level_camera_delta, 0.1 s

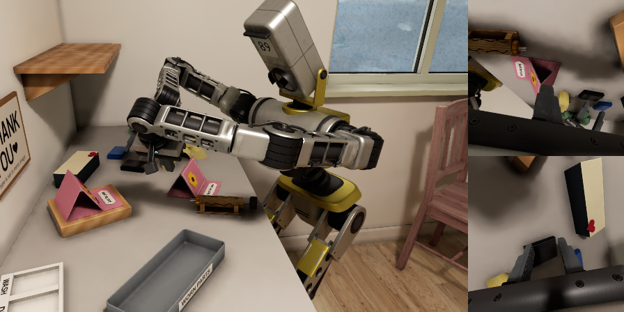R -293 443 1025, -52 85 4, -85 -52 8, 40. L -153 400 838, 13 82 55, -97 -1 24, 0. Base. Camera 523, 1 40 92, 100 -4 0

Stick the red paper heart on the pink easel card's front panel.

R469504519498497482500 L500501500500500500500 B500500500
